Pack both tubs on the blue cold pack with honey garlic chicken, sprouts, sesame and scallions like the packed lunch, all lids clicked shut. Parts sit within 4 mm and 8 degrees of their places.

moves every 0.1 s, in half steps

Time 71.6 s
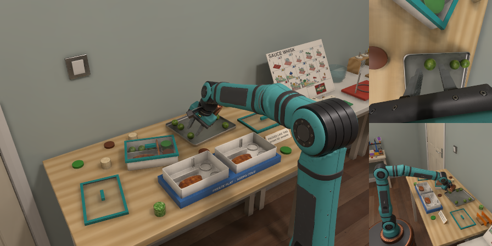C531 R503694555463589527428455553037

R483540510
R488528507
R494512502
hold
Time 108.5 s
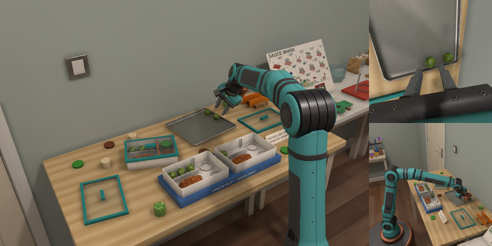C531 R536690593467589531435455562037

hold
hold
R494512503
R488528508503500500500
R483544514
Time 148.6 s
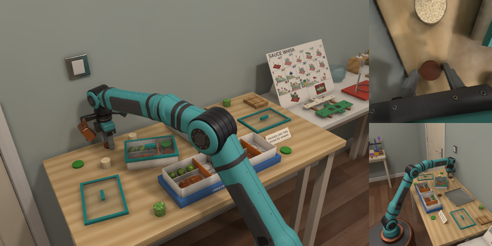C531 R413704549500600500552500415051

R503496499500500500460
R503496499499500502490
R503498499499500502490
R503498499500500500490
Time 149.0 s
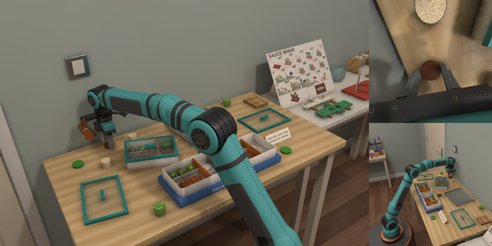C531 R413704549500600500552500415044

hold
hold
hold
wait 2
R502472497
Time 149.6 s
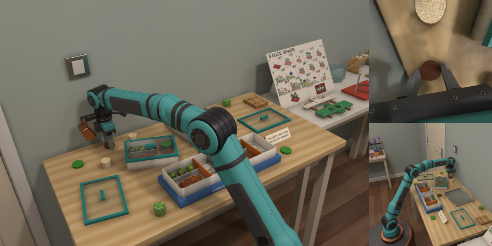C531 R413704549500600500552500415044

R504448486
R507422458
R512416423
R516428390
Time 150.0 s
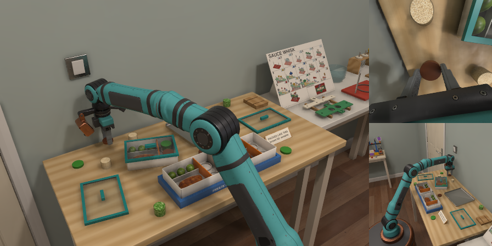C531 R414694544500600500552500415044

R518448370
R519470366
R517486372
R514500401
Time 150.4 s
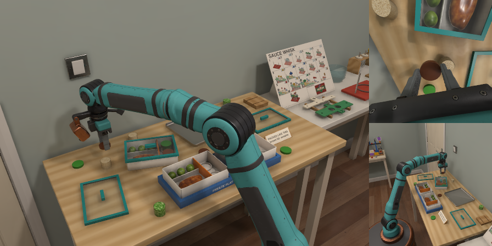C531 R416688521500600501552500415044

R511510432
R506510466
hold
hold
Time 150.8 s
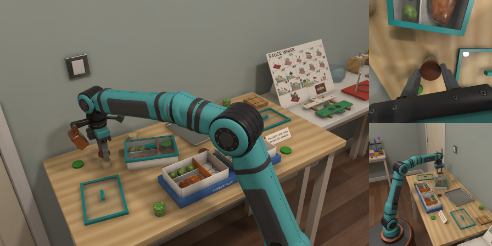C531 R417690513500600500552500415044

hold
R503516499
R504536498
R504550498
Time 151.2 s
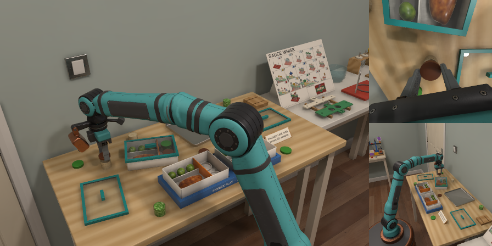C531 R417694512501600500552500415044

R503548499
R503538499
R503534499
R503528499
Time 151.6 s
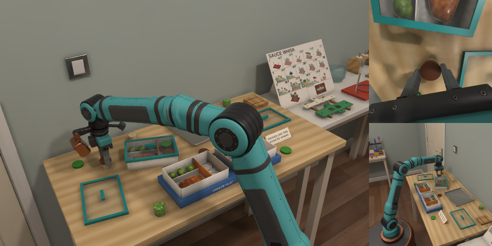C531 R417698512500600500552500414044

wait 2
R503526499
hold
R503524499
R503512499
R503498499
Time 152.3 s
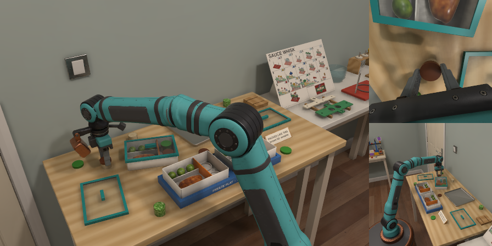C531 R417698512500600500552500414044

R503496499
R503496499500500500510
R503494499500500500504
R503492499
